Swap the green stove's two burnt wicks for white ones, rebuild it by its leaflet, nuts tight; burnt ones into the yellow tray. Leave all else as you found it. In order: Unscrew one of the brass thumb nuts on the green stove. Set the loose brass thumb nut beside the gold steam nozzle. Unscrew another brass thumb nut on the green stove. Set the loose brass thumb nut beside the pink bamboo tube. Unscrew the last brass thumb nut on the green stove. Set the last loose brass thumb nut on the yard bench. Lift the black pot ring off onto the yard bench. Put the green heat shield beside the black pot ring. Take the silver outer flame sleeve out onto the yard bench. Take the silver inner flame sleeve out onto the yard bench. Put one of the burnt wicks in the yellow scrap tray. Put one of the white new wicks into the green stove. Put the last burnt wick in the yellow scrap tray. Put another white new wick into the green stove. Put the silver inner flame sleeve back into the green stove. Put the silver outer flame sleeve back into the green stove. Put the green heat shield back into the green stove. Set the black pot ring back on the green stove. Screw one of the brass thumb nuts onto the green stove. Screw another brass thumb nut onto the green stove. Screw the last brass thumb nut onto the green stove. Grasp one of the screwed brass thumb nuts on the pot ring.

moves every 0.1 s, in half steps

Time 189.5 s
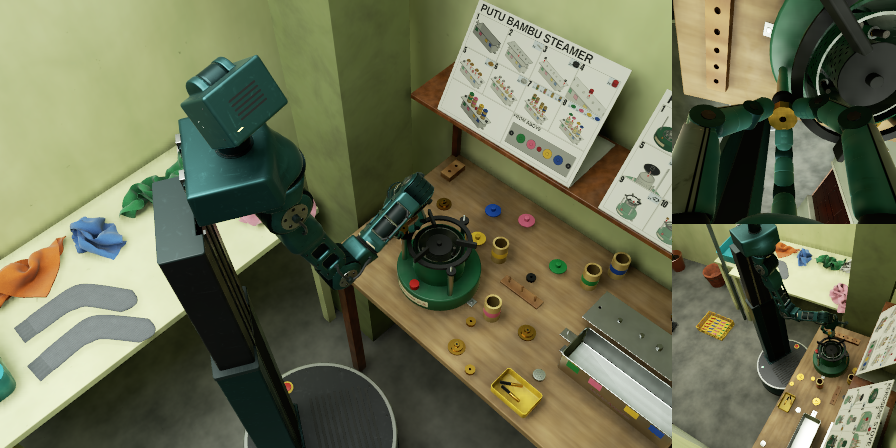C551 R499861521500600500547500411021t500481651i516509651m484509652e457825469

Ri485486491m515487491
R500500500i485486490m515487490
R500504500500492500500i485486490m515487491
R500510500500484500500i485486490m514487491
R500512500500480500500i485486490m514487491
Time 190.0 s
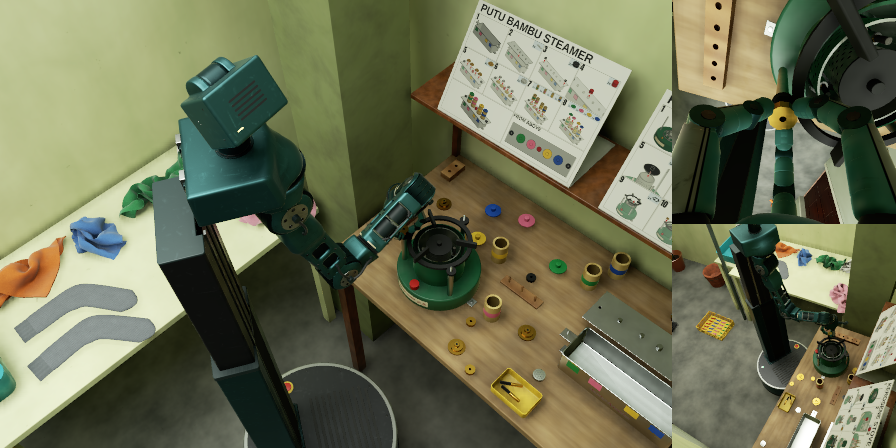C551 R499863521500600500553500415020t500481651i516509652m484509652e457825469

R500512500501484501500i485486490m514487491
Ri485486490m514487491
R500502500500502500500i486486490m514487491
Ri486486490m514487491
R500502500500504500500i486486490m514487491
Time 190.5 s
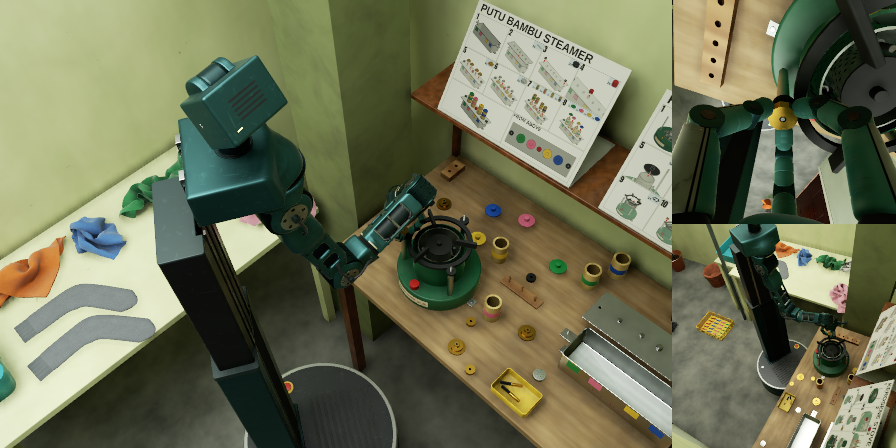C551 R499864521500600500556500417020t500481651i516509651m484509651e458825469

R500502500500502500500i486486490m514487491
Rt500516492i486486490m514487491
Rt500512494i489490493m511490493
R500500500t500504498i496496498m504496498
Rt500499500i501500500m499500500
R500498500t500499500
R501498499t500498500i501501500m499501500
R507498493t500498500i501501500m498501500
R514496488t500495500i506503500m494503500
